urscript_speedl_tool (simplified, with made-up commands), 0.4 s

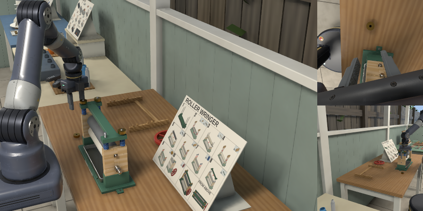R -355 719 1634, 1 100 -1, 67 0 74, 45. Base. Camera 898, 0 41 91, 100 1 0

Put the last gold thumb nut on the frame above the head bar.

speedl(in_tool([0.087, 0.027, 0.168, -0.02, 0.00, -1.08]), a=5)
rq_move(150)
set_base([0.000, 0.000, 0.000])
